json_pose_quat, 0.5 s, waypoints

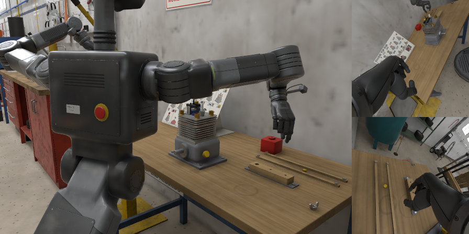R 435 -479 886, 0 0 -100, -91 -42 0, 14, tips 15 26 125, 16 67 125, 6 44 74, -10 40 66, -21 39 59. L 413 362 1113, 0 0 -100, -50 87 1, 12, tips 17 -28 106, 17 -67 108, 6 -43 74, -10 -40 66, -21 -39 59. Base. Camera -688 -572 1233, 87 42 -24, 44 -90 -1
{"right": {"position": [0.435, -0.479, 0.886], "rotation": [0.002, -0.844, 0.536, 0.001], "gripper": 0.014, "thumb": [0.015, 0.026, 0.125], "index": [0.016, 0.067, 0.125], "middle": [0.006, 0.044, 0.074], "ring": [-0.010, 0.040, 0.066], "little": [-0.021, 0.039, 0.059]}, "left": {"position": [0.413, 0.362, 1.113], "rotation": [0.001, 0.258, -0.966, -0.003], "gripper": 0.012, "thumb": [0.017, -0.028, 0.106], "index": [0.017, -0.067, 0.108], "middle": [0.006, -0.043, 0.074], "ring": [-0.010, -0.040, 0.066], "little": [-0.021, -0.039, 0.059]}, "base": [0.000, 0.000, 0.000]}

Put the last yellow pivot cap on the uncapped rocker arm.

{"right": {"position": [0.436, -0.559, 0.806], "rotation": [0.002, -0.970, 0.243, 0.002], "index": [0.015, 0.068, 0.125]}, "left": {"position": [0.412, 0.361, 1.114], "index": [0.017, -0.066, 0.108], "middle": [0.006, -0.043, 0.073], "ring": [-0.010, -0.041, 0.065], "little": [-0.021, -0.040, 0.059]}, "base": [0.000, 0.000, 0.001]}
